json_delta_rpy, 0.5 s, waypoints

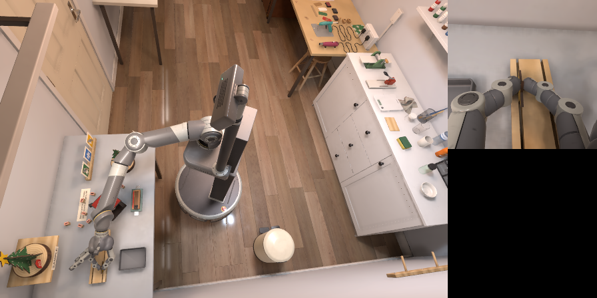R 356 791 58, -20 78 -60, 95 31 8, 0, tips 0 -14 176, 30 125 157, 0 10 179, -30 124 157. Base. Camera -83 646 1477, 3 -45 -89, -95 -30 12

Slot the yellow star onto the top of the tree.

{"arm": {"position": {"x": -0.2, "y": 0.0, "z": 16.2}, "rotation": {"roll": 0.0, "pitch": 0.0, "yaw": -1.0}, "thumb": {"thumb_x": 0.0, "thumb_y": 19.0, "thumb_z": -10.1}, "index": {"index_x": 0.0, "index_y": -14.5, "index_z": 11.7}, "middle": {"middle_x": 0.0, "middle_y": -30.3, "middle_z": -17.6}, "ring": {"ring_x": 0.0, "ring_y": -14.4, "ring_z": 11.5}}}
